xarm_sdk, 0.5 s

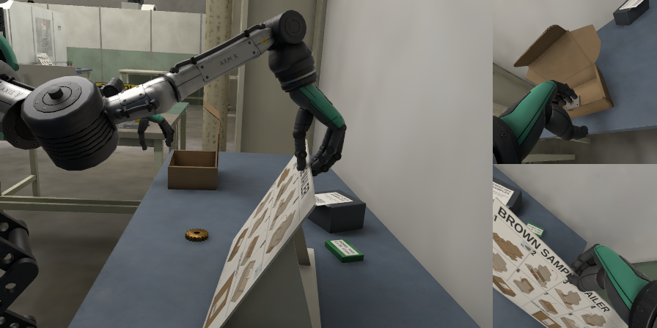R 534 -530 1061, -18 10 -98, 86 -48 -20, 0, tips 16 40 125, 21 55 125, 3 53 126, -13 56 122, -27 50 109. L 546 220 938, 14 -2 -99, -97 22 -14, 63, tips 16 -8 124, 21 -86 126, 4 -85 126, -13 -86 121, -28 -88 109. Base. Camera 82 -1026 1232, 53 81 -26, 84 -54 6
right.set_servo_cartesian([534.3, -529.8, 1061.1, -168.2, 0.1, 60.9])
right.set_gripper_position(0)
right.move_thumb(15.6, 39.9, 124.6)
right.move_index(21.2, 55.4, 125.3)
right.move_middle(3.5, 52.8, 125.9)
right.move_ring(-12.6, 55.6, 121.7)
right.move_little(-27.4, 50.0, 108.9)
left.set_servo_cartesian([546.2, 220.0, 938.0, -172.1, 0.4, -102.7])
left.set_gripper_position(554)
left.move_thumb(15.6, -7.8, 124.4)
left.move_index(21.2, -85.5, 125.6)
left.move_middle(3.8, -85.3, 125.9)
left.move_ring(-12.5, -86.0, 121.5)
left.move_little(-27.9, -88.4, 109.3)
base.move(0.0, 0.0, 0.0)

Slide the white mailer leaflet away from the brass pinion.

right.set_servo_cartesian([510.8, -571.4, 1060.8, -168.3, 0.1, 60.8])
right.move_thumb(14.7, 47.9, 122.6)
right.move_index(20.9, 50.9, 123.8)
right.move_middle(4.1, 49.4, 124.7)
right.move_ring(-12.6, 55.5, 121.7)
right.move_little(-27.1, 50.3, 109.4)
left.set_servo_cartesian([546.1, 219.8, 938.1, -172.1, 0.4, -102.7])
left.set_gripper_position(555)
left.move_thumb(15.5, -8.1, 124.4)
left.move_index(21.2, -85.9, 125.6)
left.move_middle(3.8, -86.0, 125.9)
left.move_ring(-12.5, -86.1, 121.5)
left.move_little(-27.8, -88.4, 109.3)
